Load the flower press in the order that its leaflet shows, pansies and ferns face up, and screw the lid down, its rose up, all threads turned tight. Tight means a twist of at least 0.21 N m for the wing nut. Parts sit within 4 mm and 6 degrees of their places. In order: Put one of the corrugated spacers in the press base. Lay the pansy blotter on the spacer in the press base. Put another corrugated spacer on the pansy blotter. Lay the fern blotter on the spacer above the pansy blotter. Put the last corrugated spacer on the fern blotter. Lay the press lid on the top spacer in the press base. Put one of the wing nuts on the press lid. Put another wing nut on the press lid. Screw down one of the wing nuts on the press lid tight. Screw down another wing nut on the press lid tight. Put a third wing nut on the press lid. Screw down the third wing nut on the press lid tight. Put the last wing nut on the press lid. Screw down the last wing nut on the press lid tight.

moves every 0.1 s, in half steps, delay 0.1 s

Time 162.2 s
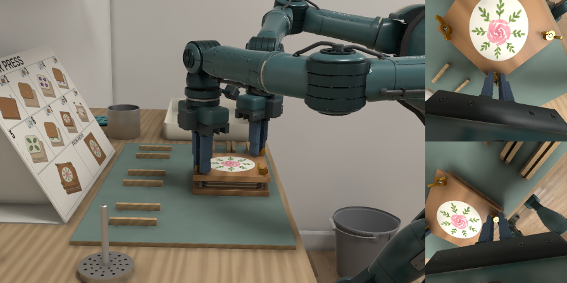C515 R527583526499600500574501567012e550513596 L499584497501600500546500411012e545529438

R502500501498608499500 L496500499499616502500
R502500501500566500500 L497500497501616503500
R500500500500524500500 L498500499502608501500
L498500499500566500500
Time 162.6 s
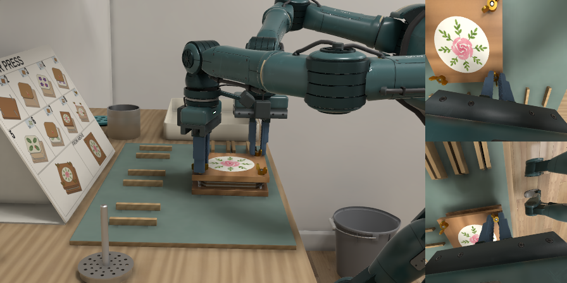C515 R527583526499600500600501501012e550511595 L498584496501600500460501409012e545529438

L500500500500524500500
hold
hold
hold
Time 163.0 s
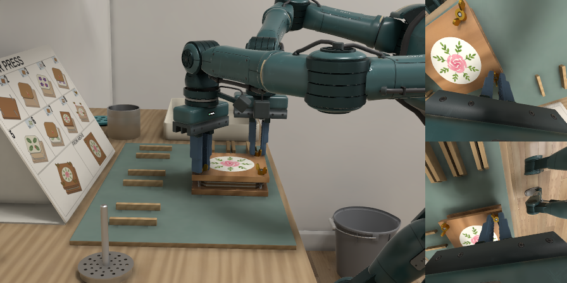C515 R527583526499600500600501499012e550510595 L498584496501600500434501425012e545529438

hold
hold
L501500503
hold
hold
R500500500500500500538 L502500501500500500538
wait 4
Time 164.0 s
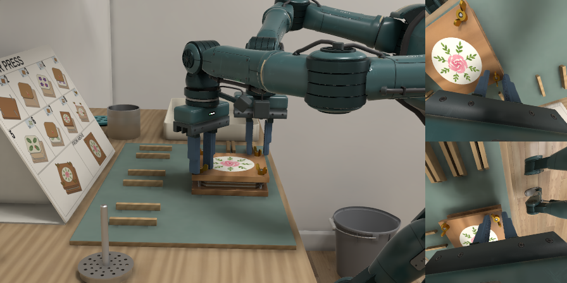C515 R527583526499600500600501499034e550510595 L498584496501600500434501425038e545529438

hold
hold
hold
L500500500500476500500
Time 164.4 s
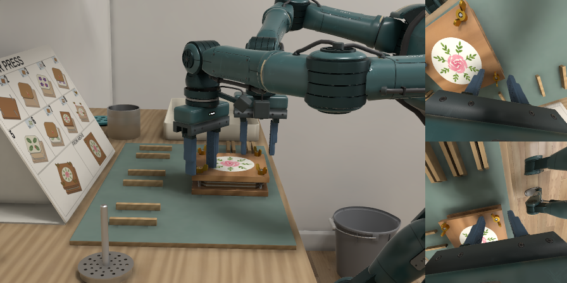C515 R527583526499600500600501499050e550511595 L498584496501600500434501425050e545529438

L500500500500432500500
R500500500500474500500 L500500500500400500500
R500500500500430500500 L500500500500392500500
R500500500500402500500 L500500500500392500500
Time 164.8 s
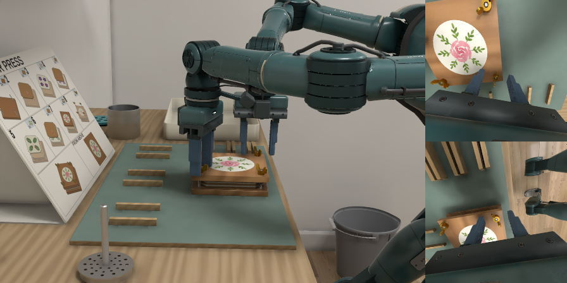C515 R527583526499600500600501507050e550511595 L498584496501600500474500404050e545529438

R500500500500394500500 L500500500500392500500
R500500500502390501500 L500500500500390500500
R500500500502392501500 L499500502501392498500
R500500500500392500500 L499500502501392498500
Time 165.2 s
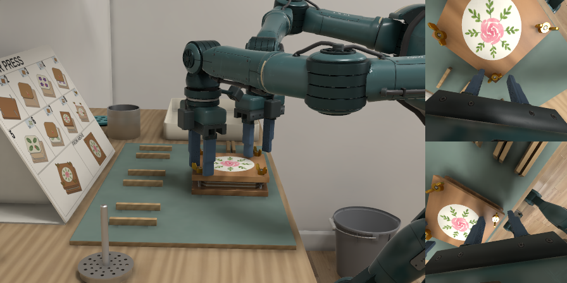C515 R527583526499600500566501576050e550513596 L498584496501600500554500416050e545529438

R499500502500392500500e500504500 L500502500500392500500
R500500500500392500500 L500500500500392500500
R501500498500392500500 L500500500500392500500
R500500500500392500500 L500500500500392500500
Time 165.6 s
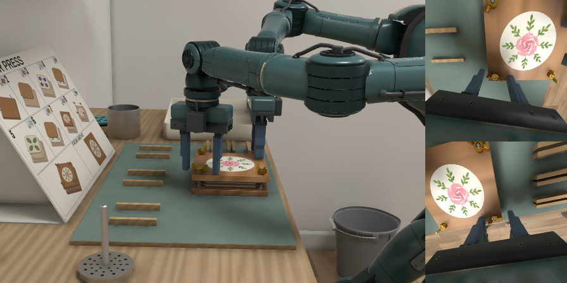C515 R527583526500600500489500599050e550515596 L498584496501600500598499483050e545530438

R499500502502390501500 L500500500500390500500
R499500502502390501500 L500500500500390500500
R500500500500392500500e500502500 L500500500500392500500
R500500500500392500500 L500500500500392500500
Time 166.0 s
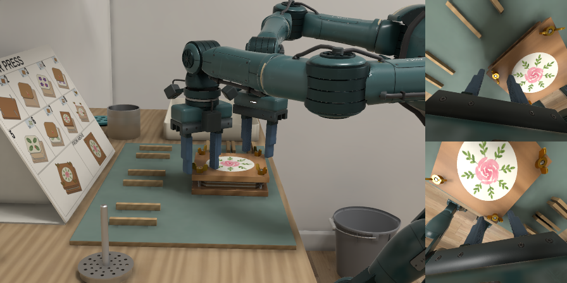C515 R527583526499600500419499558050e550517597 L498584497501600500579499561050e545531438

R500500500500392500500 L500500500500392500500
R500500500500392500500 L500500500500392500500
R500500500500392500500 L500500500501392498500
R500500500502390501500 L500500500501390498500
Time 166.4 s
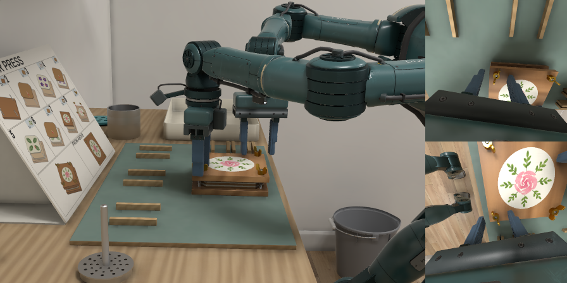C515 R527583526499600499402499480050e550518597 L498585497500600500509500600050e546531438

R500500500502392501500e499500497 L500500500498392499500
R501500498500392500500 L500500500498392499500
R501500498500392500500 L500500500500392500500
R500502500502390501500 L500502500500390500500
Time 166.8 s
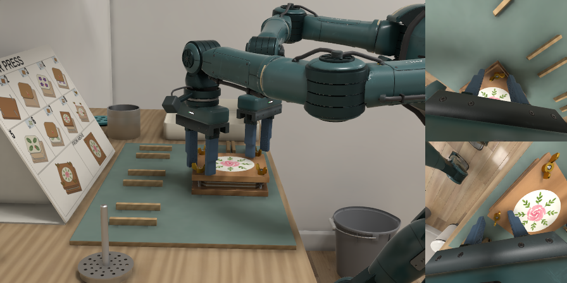C515 R527583526499600499449499414050e550519597 L498584497501600500432501573050e545532438

R500500500502392501500 L500500500500392500500
R500500500501392498500 L500500500500392500500
R500500500501390498500 L500500500500390500500
R500500500502390501500e500498500 L500500500501416498500
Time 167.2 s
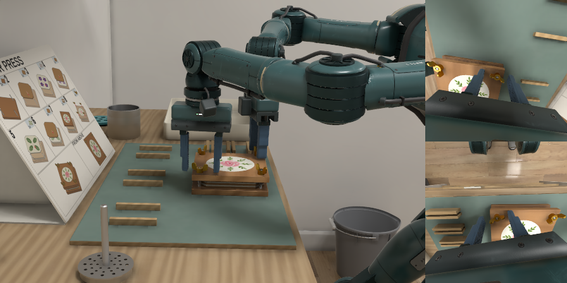C515 R527584526500600500539500408050e550521597 L498585497501600500401501489050e546533438

R500500500501392503500 L500500500500460500500
R500500500500416500500 L500500500500490500500
R499500502501460498500
hold
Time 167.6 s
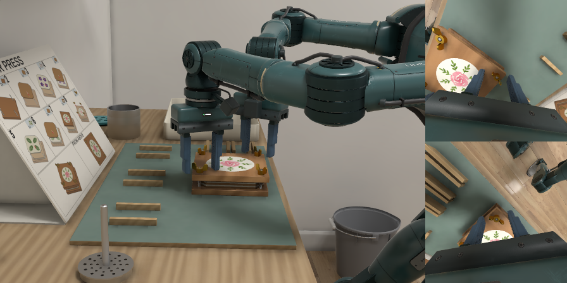C515 R527584526499600500587500451050e550521597 L498585497501600500408501461050e546533438

hold
R500498500499500502460 L500500500500500500460
R500498500499500502460 L500500500500500500460
R500500500500502500460 L500500500500500500460
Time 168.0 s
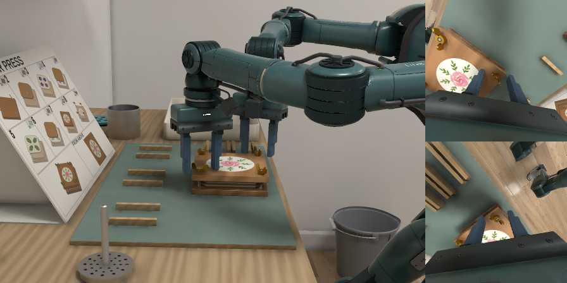C515 R527583526499600500589500455045e550521597 L498585497501600500408501462044e546533438

R500500500500500500463 L500500500500500500464
hold
R500500500500500500500
R498500499
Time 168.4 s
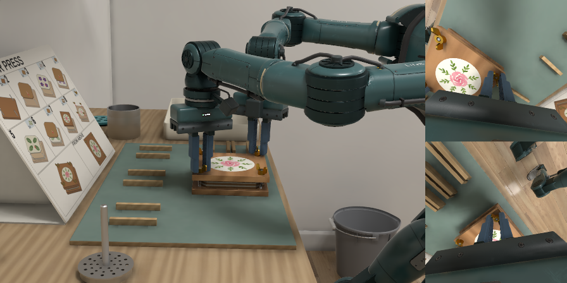C515 R527583526499600500589500455013e550521597 L498585496501600500408501461012e546533438

hold
R498500499500508500500 L502500501500508500500
R498500499500550500500 L502500501500550500500
R498500499500594500500 L502500501500592500500
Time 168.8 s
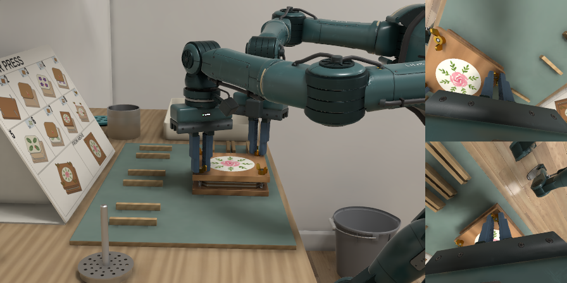C515 R527583526500600500588500453012e550521597 L498585496501600500407501463012e546533438

R498500499500612500500e499490496 L502500501500610500500
R498500499500616500500 L502500501500614500500
R498500499500618500500 L502500501500616500500
R498500499500616500500 L502500501500616500500
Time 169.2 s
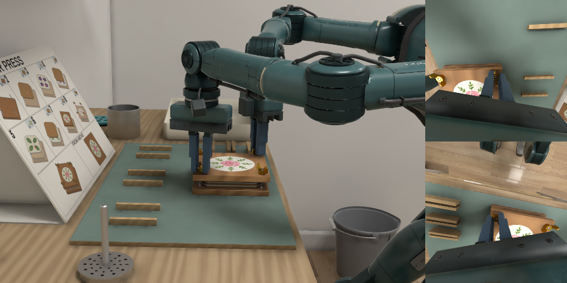C515 R528583526500600500530500405012e550520597 L498585496501600500407501538012e546533438

R497502501500616500500 L502500501500616500500
R497502501500616500500e501492503 L502500501500616500500
R499502502500616500500 L502500501500614500500
R499502502500616500500 L502500501500614500500
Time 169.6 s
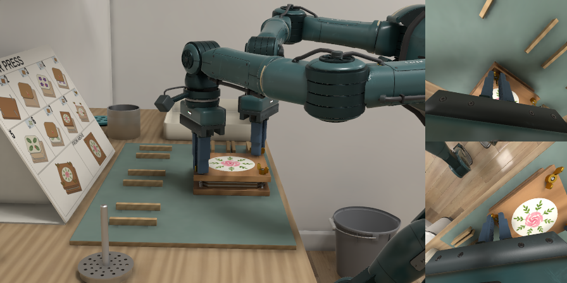C515 R527583526500600500436500423012e550518597 L498585496501600500481500598012e545531438

R499502502500614500500 L500500500500612500500
R500502500500616500500e501490498 L500500500500614500500
R500502500500616500500 L500500500500614500500
R502502501500606500500 L498500499500604500500
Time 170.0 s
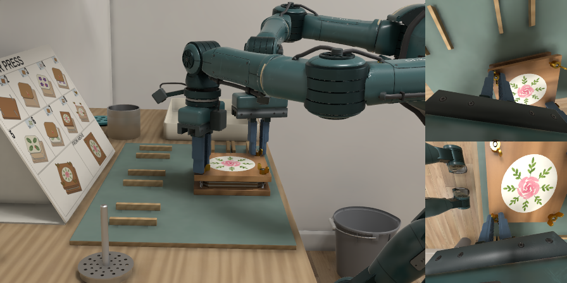C515 R527583526500600500401500489012e550517596 L498585497501600500554500584012e545531438

R502502501500566500500 L498500499500566500500
R501502503500524500500 L499500497500524500500
hold
hold
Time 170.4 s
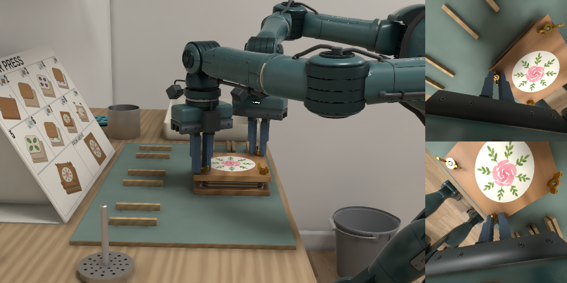C515 R527583526500600499408500539012e550517596 L498585497501600500588499548012e545531439

R501502503500544500500 L499500496500546500500
R501502503500582500500 L499500496500582500500
R501502503501562498500 L499500496499560502500
L499500496497524501500
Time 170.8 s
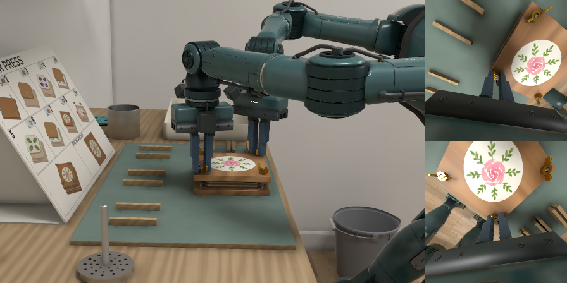C515 R527583526500600499427501569012e550517597 L498585497501600500599499514012e545530438

hold
hold
R499502504502502501538 L499500496
hold
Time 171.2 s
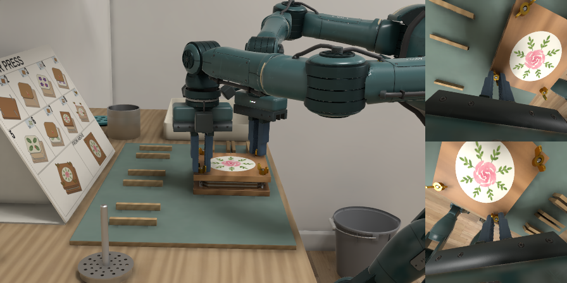C515 R527583526500600499430501572012e550517597 L498585497501600500600499510012e545530438

hold
hold
hold
L500500500500500500500
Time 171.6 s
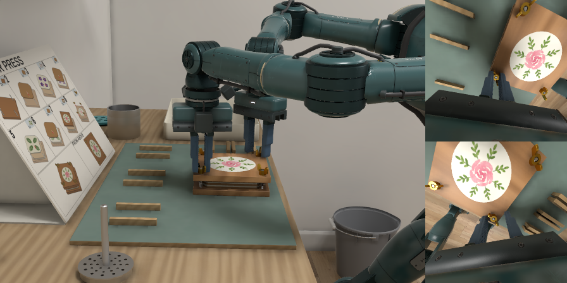C515 R527584526500600500431500572046e550517597 L498585497501600500600499509012e545530438

R501498498500492500500
R501500498500456500500
R500500500500418500500e500500500
R500500500500402500500
